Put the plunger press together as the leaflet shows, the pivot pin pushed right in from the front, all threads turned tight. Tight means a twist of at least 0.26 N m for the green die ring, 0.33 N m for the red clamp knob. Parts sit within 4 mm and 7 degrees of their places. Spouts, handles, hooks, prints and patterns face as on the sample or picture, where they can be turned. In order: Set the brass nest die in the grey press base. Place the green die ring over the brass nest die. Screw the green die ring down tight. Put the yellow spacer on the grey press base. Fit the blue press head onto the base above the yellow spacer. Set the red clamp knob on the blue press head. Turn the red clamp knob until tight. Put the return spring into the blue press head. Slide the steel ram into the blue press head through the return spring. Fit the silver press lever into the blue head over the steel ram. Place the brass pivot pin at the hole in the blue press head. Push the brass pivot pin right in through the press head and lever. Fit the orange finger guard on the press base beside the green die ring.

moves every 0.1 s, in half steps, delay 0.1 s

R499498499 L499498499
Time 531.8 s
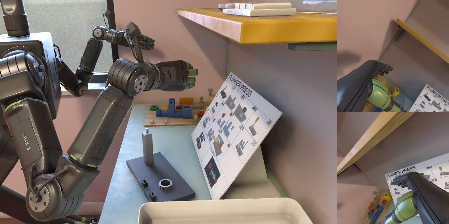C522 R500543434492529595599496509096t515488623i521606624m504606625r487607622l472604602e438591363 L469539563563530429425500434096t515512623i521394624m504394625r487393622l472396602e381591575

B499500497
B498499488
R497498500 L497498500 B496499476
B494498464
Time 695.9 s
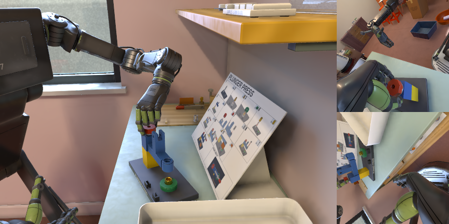C522 R432600374506483598544589513096t515488623i521606624m504606625r487607622l472604602e349580357 L481588439499600501548500588031t515484624i515421625m506457568r490459559l478459553e462551523

L497498500499398499500m500500503r500500502e467528541
L496498499500398500500m500500502r500500502l500499503e460556511
L497498500499396501500r500500502l500500502
L499498501500394500500t500495500i500505500m500500501r500500503
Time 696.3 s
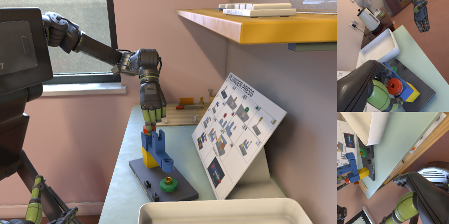C522 R432600375506483598544589513096t515488623i521606624m504606625r487607622l472604602e349580357 L481588439499600501476499597032t515485624i515421625m506457573r490460563l478461558e455557532

L500496500501406499500l501500501
L500498500501424499500t500495500i500505500
L499500501500454500500t500496500i500505500
L497500500500482500500t500496500i500505500
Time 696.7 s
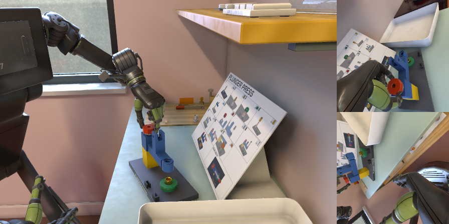C522 R432600374506483598544589513096t515488623i521606624m504606625r487607622l472604602e349580357 L482588439499600500420499560025t515481624i515425625m506457574r490460566l479461559e452565525

L497498503i500499500
Lt500496500i500499500
L497498503500504500500t500498500i500504500
L499500501500526500500t500494499i501510499m500500498r500499498l500500499
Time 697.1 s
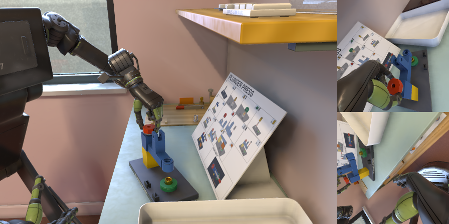C522 R432600374506483598544589513096t515488623i521606624m504606625r487607622l472604602e349580357 L481588439499600500415499553022t515478624i515425626m506457574r490460566l479461559e452566524

L500500503500554500500t500490497i501515497m500500497r500500497l500500497
L500498503500578500500i502514497m500500497
L499498501500594500500t500488497i502514497m500500497r500500497l501500497
L497498503500602500500t500488498m500500497r500500497e517470512
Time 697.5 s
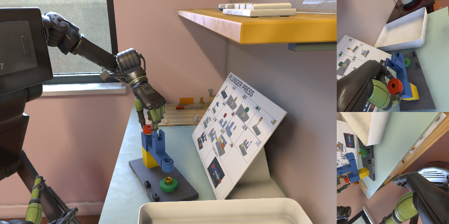C522 R432600374506483598544589513096t515488623i521606624m504606625r487607622l472604602e349580357 L481588439499600501439499580020t516477624i515427625m506457571r490460563l479461557e453562530

L499498504499606501500m500500497l501499498
L499498501499606501500m500500497r500500497l500500498
L499498501499604501500t500491498i501511498
L497498500499592501500t500496499i500504499m500500501r499500500l500501500
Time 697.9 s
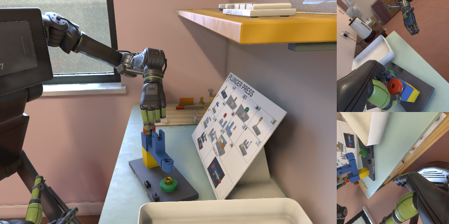C522 R432600374506483598544589513096t515488623i521606624m504606625r487607622l472604602e349580356 L481588439499600501512499599019t515476624i515427625m506457568r490460560l479460555e457556529

L497496500499574501500t500501500i500499500r500500502l500500501
L497496500500544500500t500502500i500497500
L499498501501514499500t500504500i501495500
L499498501501478499500t499507500i500493500m500500503r500500502l500500502
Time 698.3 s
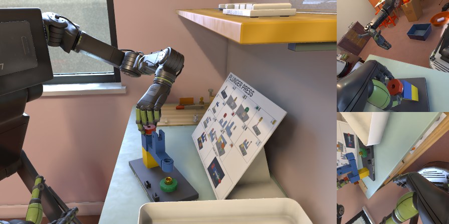C522 R432600374506483598544589513096t515488623i521606624m504606625r487607622l472604602e349580357 L481588439498600500561501579023t516479624i515426625m506457568r490460561l479460555e462553518

L499498501500446500500t499507500i500496500m500500504r500500503l500500503
L497498503499422499500t499504500i500499500m500500504r500499503l500501504
L499498504499406499500m500500503r500500502l500500502
L499498501499398499500r500500502l500500502
